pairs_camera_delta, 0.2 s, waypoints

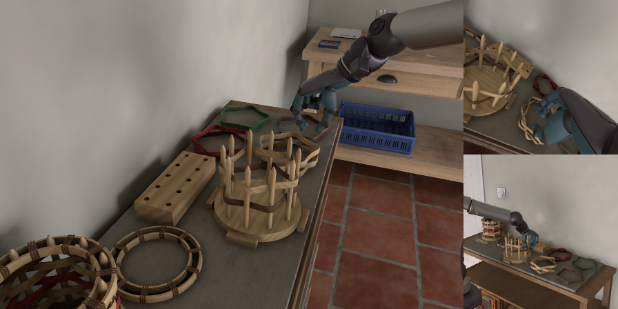R 175 -64 822, -3 86 52, -90 -25 36, 18, tips 15 30 123, 23 62 124, 6 62 124, -10 40 65, -21 39 58. Base. Camera 525, 1 -86 -52

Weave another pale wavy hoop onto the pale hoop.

position x=+9 y=+48 z=+62 rotation rx=+0.0 ry=+4.9 rz=+2.0 grip=+5 thumb thumb_x=+0 thumb_y=-2 thumb_z=+1 index index_x=+1 index_y=+3 index_z=+1 middle middle_x=+0 middle_y=+3 middle_z=+1 ring ring_x=+0 ring_y=+0 ring_z=+0 little little_x=+0 little_y=+1 little_z=+0 | base forward=+0 left=+0 turn_left=+0.0
